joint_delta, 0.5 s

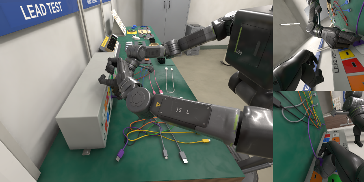R joints 67 14 -56 73 61 -55 -57, 646 22 38, 56 0 -83, 0 100 0, 4, tips 18 33 107, 18 61 107, 7 43 69, -10 40 64, -22 40 56. L joints 85 43 -91 79 30 30 -20, 677 95 201, 91 -42 -6, 38 87 -32, 9, tips 18 -30 107, 18 -64 108, 6 -44 74, -10 -41 66, -21 -39 59. Torso joints 221. Base. Camera 567 560 431, -2 -83 -56, -100 3 -2

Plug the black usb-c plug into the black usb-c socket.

R489518492618341439750502t500499499i500502501m499500505r500500502l501500503 L499501503503501495497499t500499500i500501499m500500500r500500500l500500500 B500500500
